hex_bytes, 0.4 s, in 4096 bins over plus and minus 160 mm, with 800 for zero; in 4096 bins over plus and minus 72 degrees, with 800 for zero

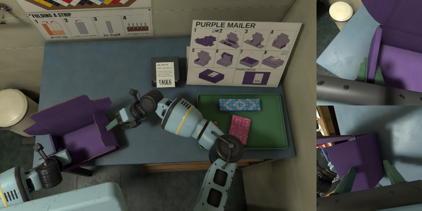R -180 1053 247, -70 65 -29, 59 76 27, 68. L -420 1104 158, -21 84 49, 92 0 39, 9. Base. Camera 1945, -1 95 30, 100 1 0

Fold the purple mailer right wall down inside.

8056E28E472C80F7FE80E800800800800800800F04800800800
